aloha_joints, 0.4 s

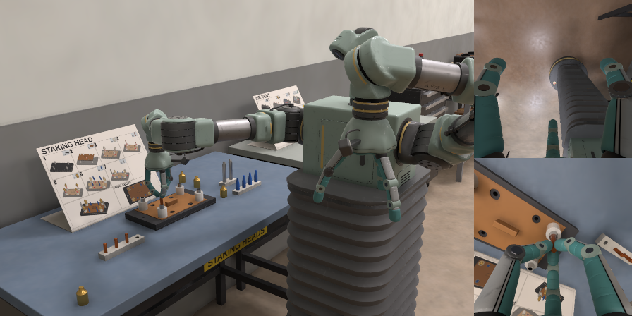R joints 94 17 94 108 56 102 20, 255 -591 109, 1 2 -100, 100 6 1, 5, tips 0 -9 145, 10 5 145, -9 5 145. L joints 128 38 -104 89 -105 125 -53, 486 229 366, 0 0 -100, 51 -86 0, 142, tips 0 82 147, 71 -41 147, -71 -41 147. Torso joints 392. Base. Camera 1261 570 698, -74 -61 -30, -63 78 -2
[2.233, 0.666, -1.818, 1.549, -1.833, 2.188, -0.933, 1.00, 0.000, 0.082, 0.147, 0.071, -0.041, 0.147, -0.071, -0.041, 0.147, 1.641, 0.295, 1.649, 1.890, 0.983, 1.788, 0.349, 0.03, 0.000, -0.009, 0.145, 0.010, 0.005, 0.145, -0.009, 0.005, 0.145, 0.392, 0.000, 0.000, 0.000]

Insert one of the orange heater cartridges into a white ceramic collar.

[2.233, 0.665, -1.818, 1.548, -1.833, 2.188, -0.934, 1.00, 0.000, 0.082, 0.147, 0.071, -0.041, 0.147, -0.071, -0.041, 0.147, 1.609, 0.294, 1.674, 1.891, 1.018, 1.785, 0.347, 0.00, 0.000, 0.001, 0.139, -0.003, -0.002, 0.137, 0.005, -0.002, 0.137, 0.392, 0.000, 0.000, 0.000]
